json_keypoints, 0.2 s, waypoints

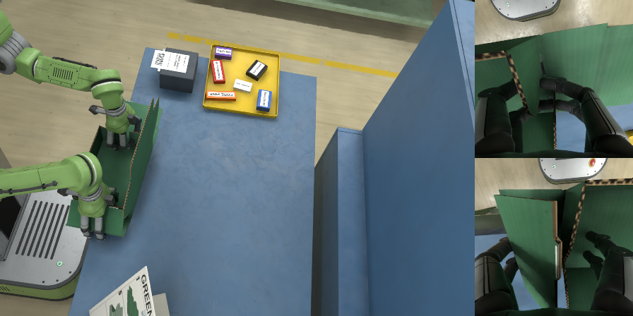R 380 -145 844, 9 -1 -100, 5 100 0, 101, tips 18 -59 146, 18 58 146, -18 59 147, -18 -58 147. L 391 117 833, 18 -3 -98, 22 98 1, 0, tips 19 -14 128, 18 -27 134, -18 -6 130, -18 9 129. Base. Camera 641 -627 2064, 6 52 -85, 99 11 13
{"right": {"points": [369.3, -144.3, 963.2, 376.4, -205.6, 843.9, 382.8, -85.0, 843.4], "thumb": [18.4, -58.8, 146.4], "index": [18.4, 58.0, 146.4], "middle": [-18.4, 58.6, 146.7], "ring": [-18.4, -57.6, 147.1]}, "left": {"points": [369.6, 120.9, 951.1, 393.1, 126.8, 833.2, 388.7, 107.3, 833.0], "thumb": [19.4, -13.6, 127.8], "index": [18.4, -27.0, 134.5], "middle": [-18.4, -5.9, 129.9], "ring": [-18.4, 9.1, 128.6]}, "base": [0.0, 0.0, 0.000]}

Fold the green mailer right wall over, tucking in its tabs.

{"right": {"points": [369.7, -131.9, 973.8, 377.0, -191.8, 854.0, 383.3, -72.0, 854.5], "thumb": [18.4, -57.6, 146.2], "index": [18.4, 58.6, 146.2], "middle": [-18.4, 58.6, 146.5], "ring": [-18.4, -57.9, 147.0]}, "left": {"points": [369.4, 120.1, 949.7, 393.0, 126.2, 831.7, 388.6, 106.7, 831.5], "thumb": [19.1, -27.2, 111.8], "index": [18.4, -2.1, 125.2], "middle": [-18.4, 3.9, 124.2], "ring": [-18.4, -1.0, 122.8]}, "base": [0.0, 0.1, 0.000]}
